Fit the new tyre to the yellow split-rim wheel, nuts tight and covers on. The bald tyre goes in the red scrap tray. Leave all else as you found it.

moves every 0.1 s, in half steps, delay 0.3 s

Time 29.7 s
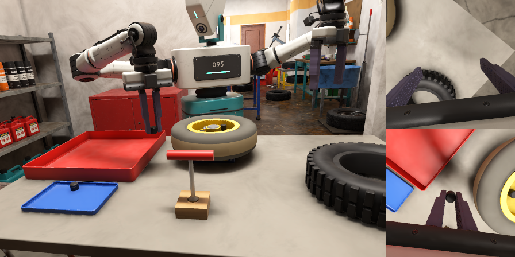C517 R464554425501600500592499539021e406507468 L604532450500600500583500556128e638486514

R396528468499514502500
R396528468499512502500
R397526467499510502500e489502517
R397528467499510502500
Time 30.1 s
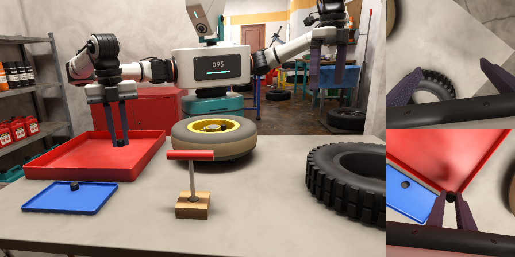C517 R438561416501600501596499527021e397512478 L604532450500600500583500556128e638486514

R400532466497510501500
R411546470497508501500
R426556476
R457556484498502504500
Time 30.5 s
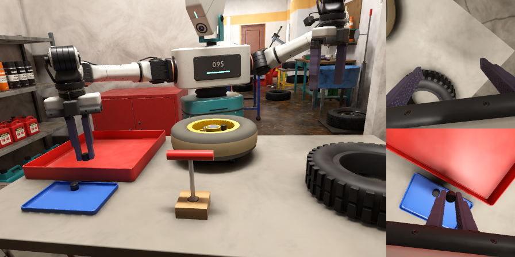C517 R418567410501600501598499520021e396512480 L604532450500600500583500556128e638486514

R484552491
R497538497
R501522498
R502510501
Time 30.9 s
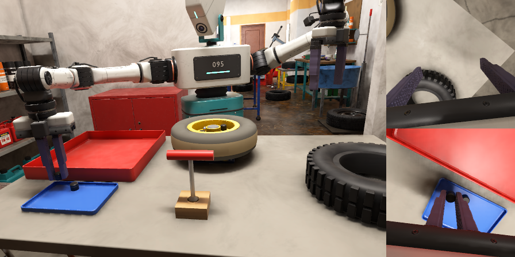C517 R402578405501600501599499516021e396515479 L604532450500600500583500556128e638486514

hold
hold
hold
R501498498500500500512
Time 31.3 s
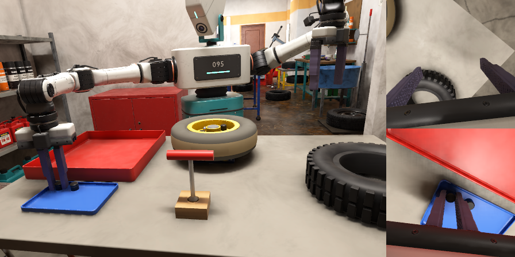C517 R401584404500600500599500516021e396517479 L604532450500600500583500556128e638486514

hold
R500500500
hold
hold
hold
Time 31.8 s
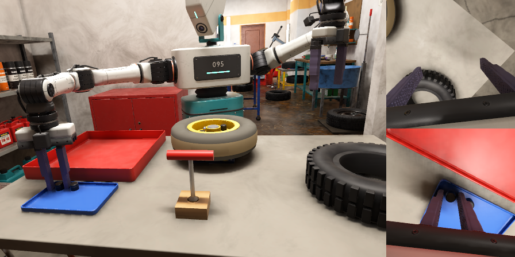C517 R402584404500600500599500516033e396517479 L604532450500600500583500556128e638486514

hold
hold
R500502500
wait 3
R500486500500498500500
R502468501500494500500
R515444506500486500500
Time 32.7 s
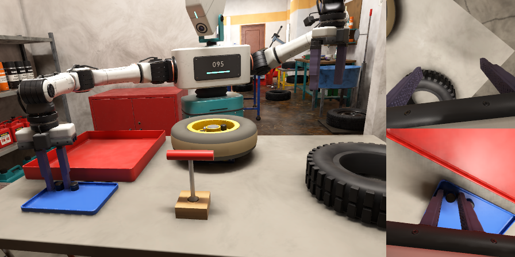C517 R402584404500600500599500516033e396517479 L604532450500600500583500556128e638486514

R531430515500478500500
R560438527500470500500e493482512
R586456539501464498500e493486512
R597468544503458499500e497490507
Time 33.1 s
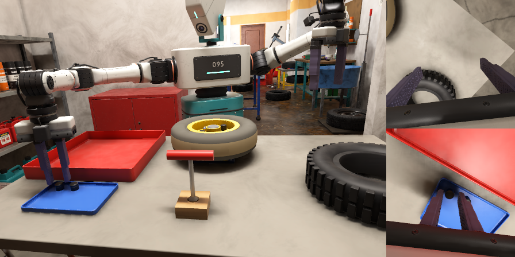C517 R404575405500600500597500524033e396514480 L604532450500600500583500556128e638486514

R600474545503454499500
R603474544503450499500
R601474543501448498500
R600474545501446498500
